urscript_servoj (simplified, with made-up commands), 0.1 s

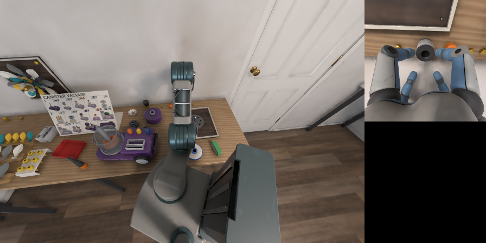R joints 87 -18 42 83 -2 43 -53, 258 -640 105, 10 -18 -98, 96 -24 14, 71, tips 0 -45 157, 45 0 158, 0 45 157, -45 0 158. Torso joints 577. Base. Head -69 52. Camera -33 93 782, 22 -57 -79, -93 -36 0
servoj([1.5235, -0.3151, 0.7394, 1.4518, -0.0352, 0.7449, -0.9220])
rq_move(143)
set_thumb([0.000, -0.045, 0.157])
set_index([0.045, 0.000, 0.158])
set_middle([0.000, 0.045, 0.157])
set_ring([-0.045, 0.000, 0.158])
set_torso([0.577])
set_base([0.000, 0.000, 0.0000])
set_head([-1.2043, 0.9073])

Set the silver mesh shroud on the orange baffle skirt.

servoj([1.5222, -0.3135, 0.7692, 1.4622, -0.0340, 0.7051, -0.9239])
rq_move(142)
set_thumb([0.000, -0.046, 0.157])
set_index([0.046, 0.000, 0.158])
set_middle([0.000, 0.046, 0.157])
set_base([0.000, 0.000, 0.0003])
